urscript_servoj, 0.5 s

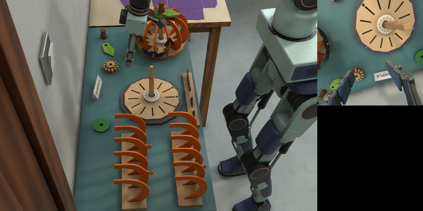R joints 0 35 -12 109 12 26 -6, 538 -97 954, 17 -6 -98, 25 97 -1, 76. Torso joints 439. Base. Camera 641 892 1848, -13 -63 -76, -98 19 1
servoj([0.0075, 0.6130, -0.2100, 1.9066, 0.2139, 0.4589, -0.1038])
rq_move(115)
set_torso([0.439])
set_base([0.000, 0.000, 0.0000])

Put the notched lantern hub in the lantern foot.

servoj([0.2625, 0.8989, -0.1048, 1.5384, 0.2067, 0.5635, -0.3518])
